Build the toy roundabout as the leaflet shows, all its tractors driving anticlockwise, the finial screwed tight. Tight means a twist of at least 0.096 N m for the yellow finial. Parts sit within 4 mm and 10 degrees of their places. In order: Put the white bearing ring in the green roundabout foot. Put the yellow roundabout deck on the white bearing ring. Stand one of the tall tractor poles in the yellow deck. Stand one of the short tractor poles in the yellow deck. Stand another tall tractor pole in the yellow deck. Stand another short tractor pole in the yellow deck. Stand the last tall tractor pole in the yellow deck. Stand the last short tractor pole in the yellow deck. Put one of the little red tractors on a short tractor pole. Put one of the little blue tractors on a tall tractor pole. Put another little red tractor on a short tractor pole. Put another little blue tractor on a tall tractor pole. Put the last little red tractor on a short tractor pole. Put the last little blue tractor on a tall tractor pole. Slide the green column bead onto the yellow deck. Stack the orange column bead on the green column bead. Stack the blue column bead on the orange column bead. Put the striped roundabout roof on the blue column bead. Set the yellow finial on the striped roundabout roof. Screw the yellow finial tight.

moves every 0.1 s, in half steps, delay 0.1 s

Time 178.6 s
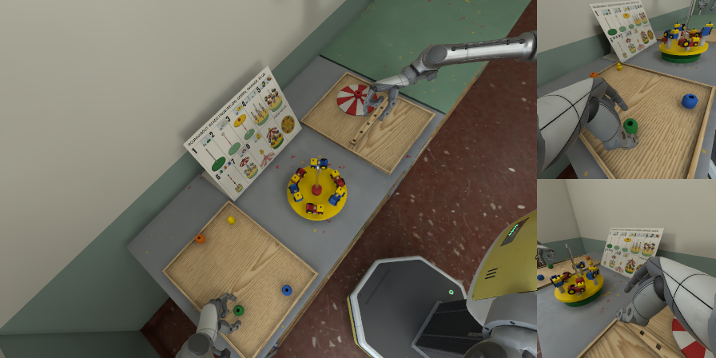C563 R564710412469575442405482527021t514524634i517577635m507547580r489543571e681650406 L443739259542590514528501404034t513484634i517414635m507453580r489456571e492664179

L503526501500502500500t501495500i500505500
R502498499 L501532502
L500530500t501497500i500504500
L502518499t500497500i499504500
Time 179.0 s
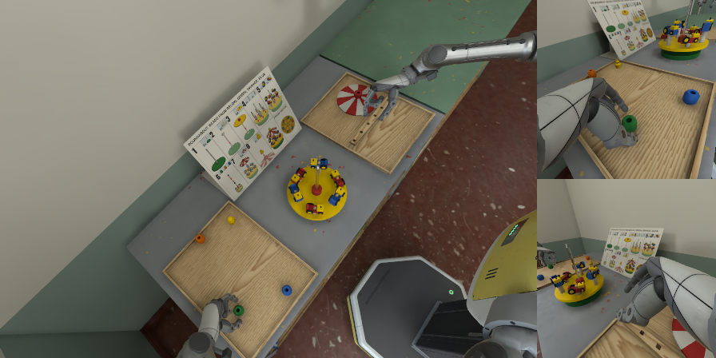C563 R564710412469575442405482527021t514524634i517577635m507547580r489543571e681650406 L443744259542590513527501404028t514479634i517419635m507453580r489456571e493668182

L502504499i499504500
L502498499t501497500i500504500
L502498499500498500500t500496500i500505500
Lt501496500i500505500
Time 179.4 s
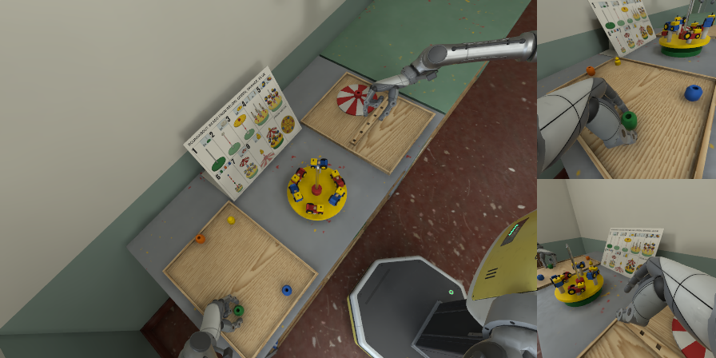C563 R564710412469575442405482527021t514524634i517577635m507547580r489543571e681650406 L443746259542590513528501404022t514476634i516423635m507453580r489456571e493669182

Lt501496500i500505500
Lt501496500i500505500
Lt501496500i500502500
Lt500496499i500505499r500500499
L504496500t501491498i502510497m500500497r500500497
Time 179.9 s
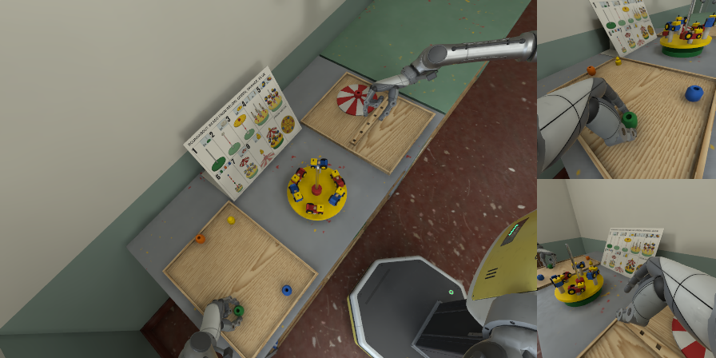C563 R564710412469575442405482527021t514524634i517577635m507547580r489543571e681650406 L443746259542590514528501404016t515472634i516427636m507453580r489456571e493669182

L504484502t501487497i502515496
L507466507t501487496m500500496r500500497
L523450530500502500500t501485496m500500497r500500497
L543442556500504500500t501485496m500500497r500500497
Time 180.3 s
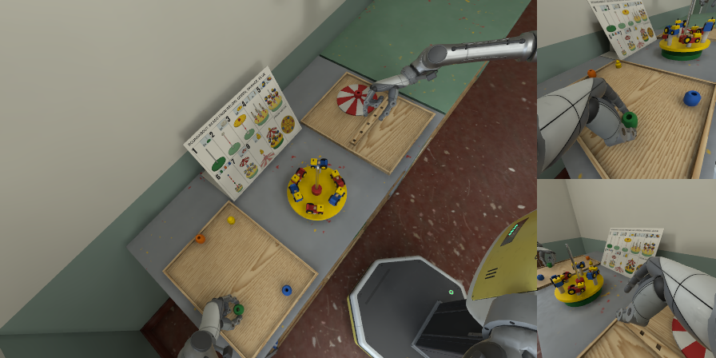C563 R564710412469575442405482527021t514524634i517577635m507547580r489543571e681650406 L445740262542590513528501404015t515472634i516429635m507453576r489456567e492665180

L553442571500504500500t501485497i502514496m500500497r500500497
L560444578500504500500t501486497m500500497r500499497e485476507
L560446578500504500500t501486497m500500497r500499497
L560448578502504499500t501486496m500500497r500499497
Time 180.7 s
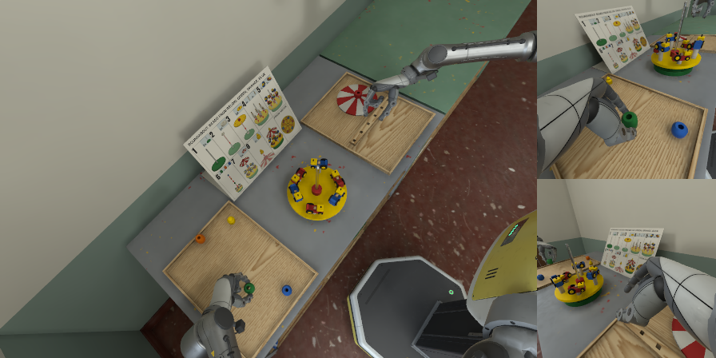C563 R564710412469575442405482527021t514524634i517577635m507547580r489543571e681650406 L457728279542590511525500403015t515472634i516429635m507453572r489456563e490660180

L559448581503504501500t501486496m500500497
L558448579503504501500t501486496m500499497r500499498
L560448578502504499500t501486497
L561448580502506499500t501486497r500498499
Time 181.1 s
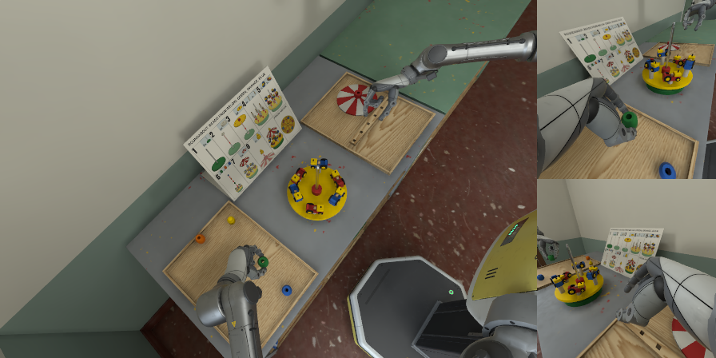C563 R564710412469575442405482527021t514524634i517577635m507547580r489543571e681650406 L469717296542590511522501402015t515472634i516429635m507452568r489454561e486659186

L560448578t501486497
L560448578500504500500t501486496
L559448577500504500500t500486496
L560448578502504499500t500486496
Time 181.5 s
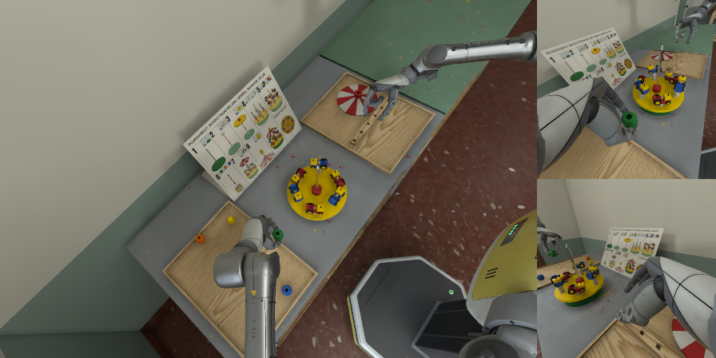C563 R564710412469575442405482527021t514524634i517577635m507547580r489543571e681650406 L480708311543590509519501402015t515472634i516429635m507452568r489453560e483660194

L560448578502504499500t500486497
L558446579502504499500t500486497
L560448578501506502500t500486497
L560448578501506502500t500486496
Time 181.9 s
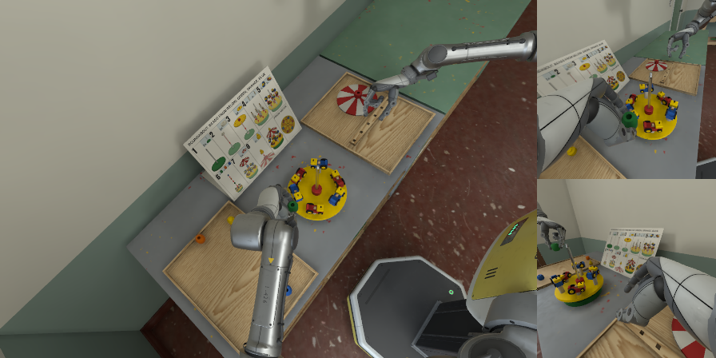C563 R564710412469575442405482527021t514524634i517577635m507547580r489543571e681650406 L492697329543590508516501401015t515472634i516429635m507452568r489453560e478662209

L559448577502504499500t500486496e488492592
L559448577502504499500t500486496
L557452575t500486497
L553458571501504502500t500486497
